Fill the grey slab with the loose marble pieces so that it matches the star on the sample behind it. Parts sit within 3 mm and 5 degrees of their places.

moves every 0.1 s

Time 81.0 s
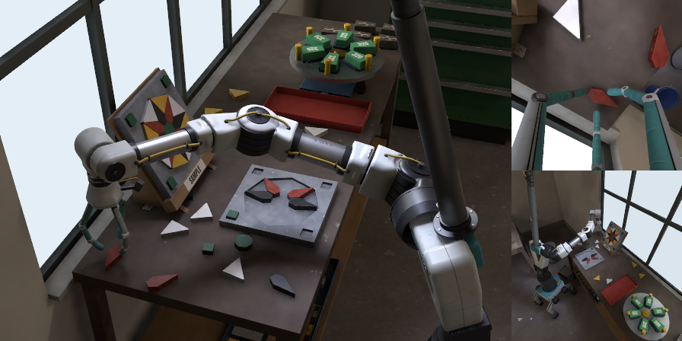C538 R408780544500600500472500404050t500468700i527515700m473516700e497715572

R501500499
R501501500
R501504500e498503495
R502507500e498505497
R502509499e498505497
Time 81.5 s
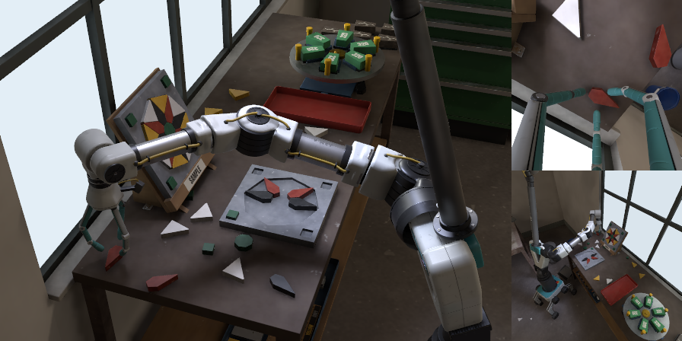C538 R408782544500600501472500404050t500468700i527516700m473516700e497715572

R502511499
R502511499
R502510499
R501506499
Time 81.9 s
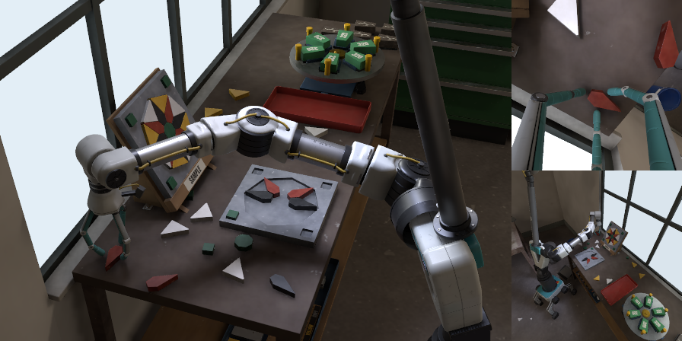C538 R408785544500600500472500404050t500468700i527516700m473516700e497717573

hold
hold
R502499499
Rt500506500i496498500m504497500
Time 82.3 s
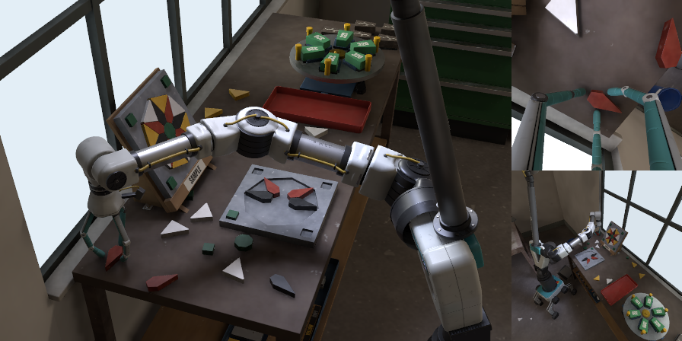C538 R408786544500600500472500404050t500468700i527516700m473516700e497717573

hold
Rt500506500i496498500m504497500
Rt500506500i496498500m504498500
Rt500506500i496498500m504498500
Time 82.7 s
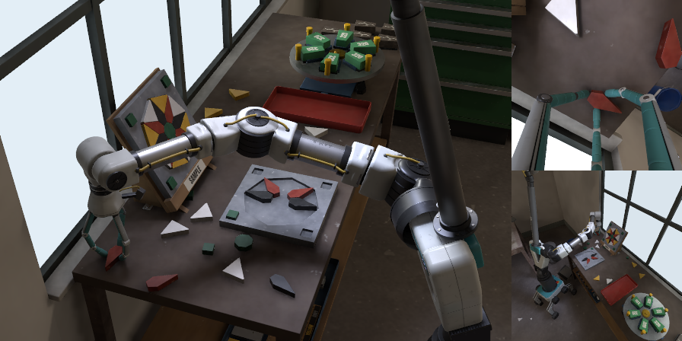C538 R408787544500600500472500404035t500477700i522513700m479512699e497717573

Rt500506500i496497500m504498500
Rt500502500i499499500m501500500
Rt500505498i494496498m506496498
Rt500507497i490494497m510494497
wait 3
R502492499t500505499i492496498m507496498
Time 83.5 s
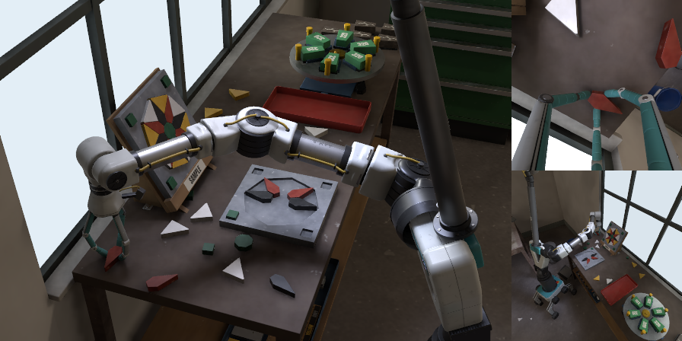C538 R408787544500600500472500404032t500480699i521512700m480512699e497717573

R502484499t500504499i493496498m506496498
R503472500
R506463501m506497498
R513461505m507497498
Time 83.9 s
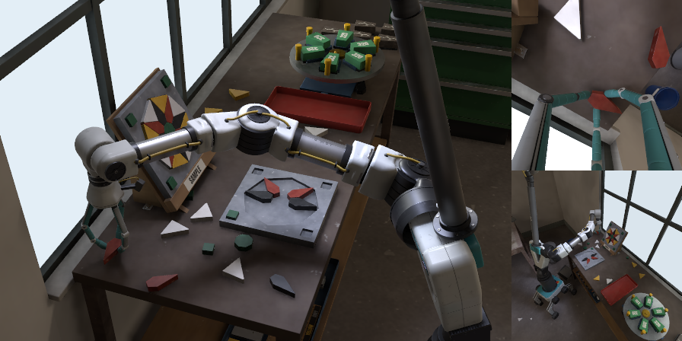C538 R408779544500600500472500404032t500480699i521512700m480512699e497715572

R521463508t500505499i492496498m508496498e511483517
R531470513t500506498i491495497m509495497e517483532
R540478517i490495497e523486544
R551486521e529491555
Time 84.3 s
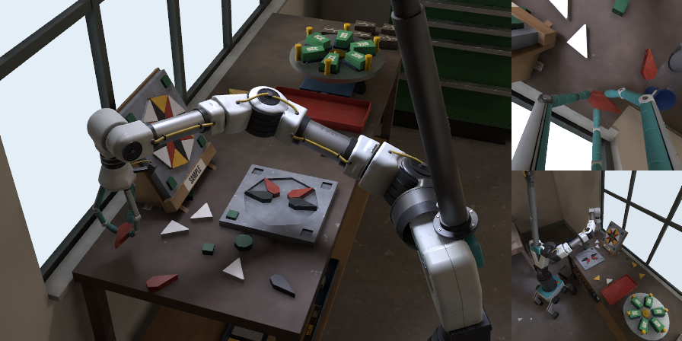C538 R417770549499600501472500404032t500480699i520512700m480512699e502709582

R560492525t500506499e536497563
R563496526e539501562
R561499525499500499500e539504556
R550501520
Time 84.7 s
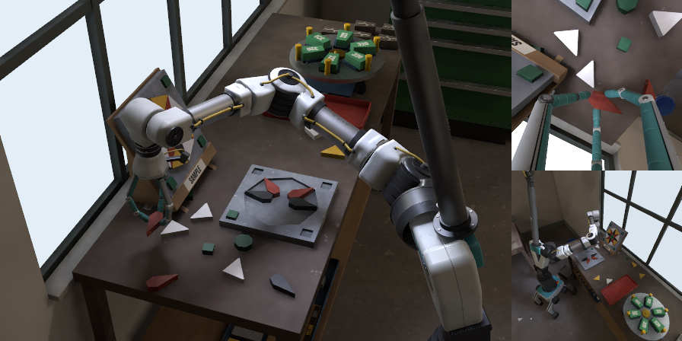C538 R436769557499600500472500404032t500480699i520513700m480511699e514707602

R537502514
R523502507
hold
hold
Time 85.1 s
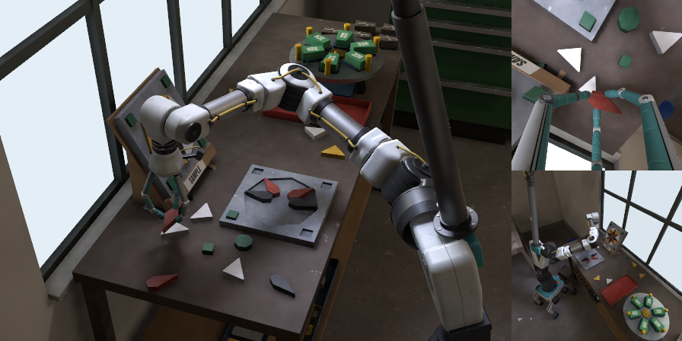C538 R443770560500600500472500404032t500480699i520513700m480511699e520709610

hold
hold
hold
B498502495
B490509481
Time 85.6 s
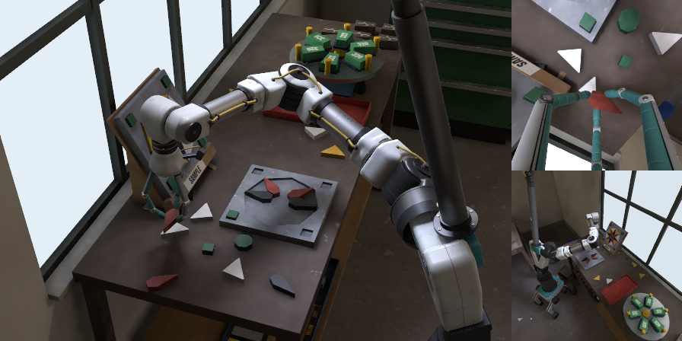C538 R444770561500600500472500404032t500480699i520513700m480511699e521709610

R502497500 B481518463
B475526449
Rm510496497 B473528444
B475525450
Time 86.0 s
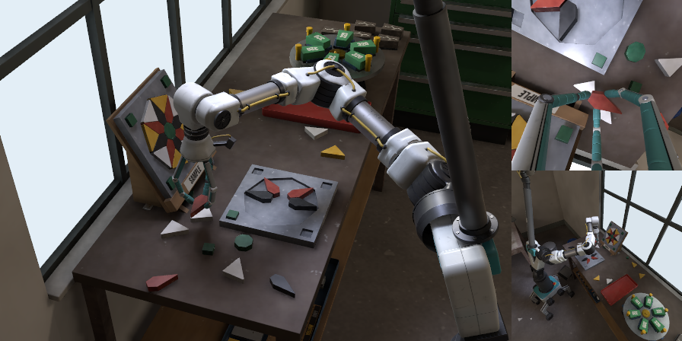C538 R464769575500600500459500409032t500480699i520513700m480512699e547708613

B482517464
B492507483
hold
hold
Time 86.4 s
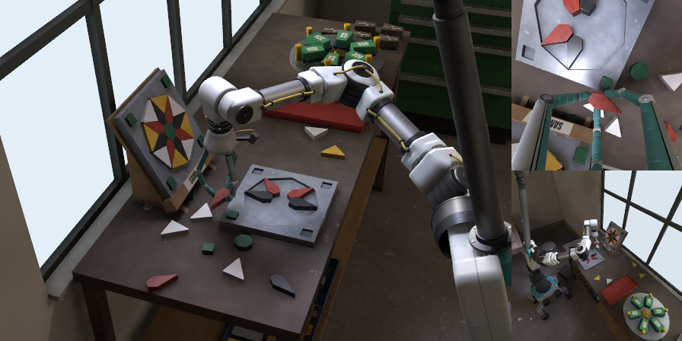C538 R474770580500600500453500412032t500480699i521513700m480512699e560709614

hold
hold
hold
hold
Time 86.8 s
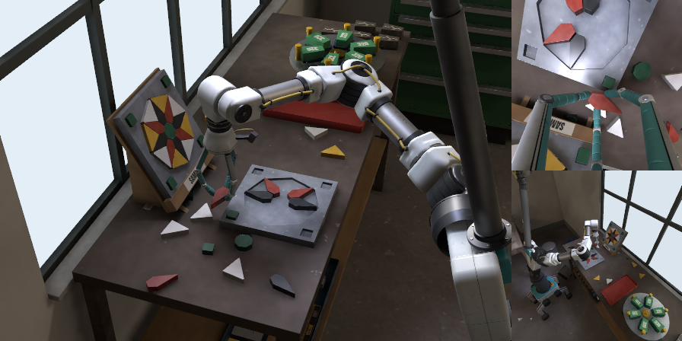C538 R474770581500600500453500412032t500480699i521513700m480512699e560709614

hold
hold
hold
R507500500
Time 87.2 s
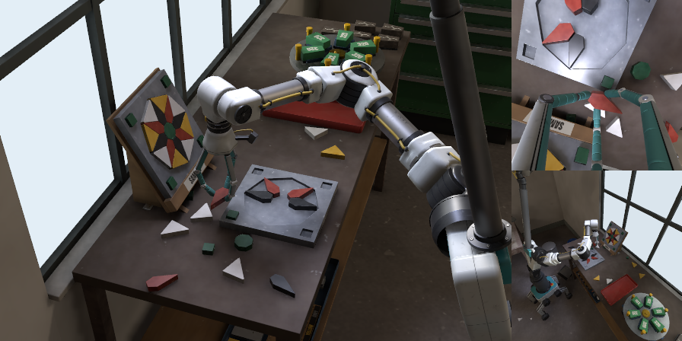C538 R474770581500600500453500412032t500480699i521513700m480512699e559709614

R515501501500502500500
R528503503500510500500
R539505505500520500500
R549508506500530500500
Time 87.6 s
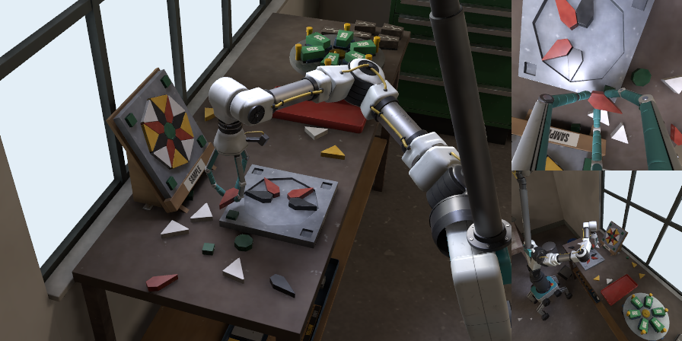C538 R480771582500600500446500416032t500480699i521513700m480512699e565710618

R555510507500536500500e543512525
R554511506500536500500e543511522
R548511505500533500500
R537511503500525499500
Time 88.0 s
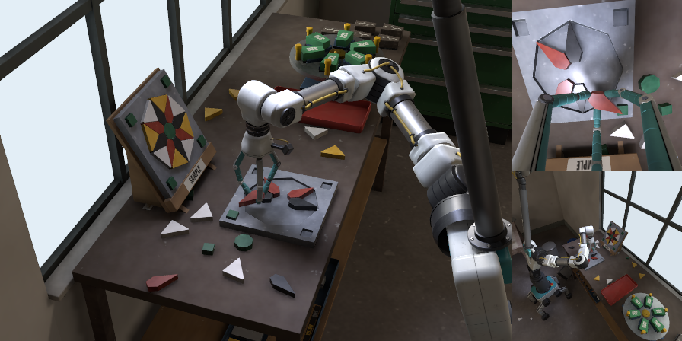C538 R498775584499600500417500445032t500480699i521513700m480512699e579713626

R525510502500518499500
R515506501
hold
R503500499500502500500t500505499i489496497
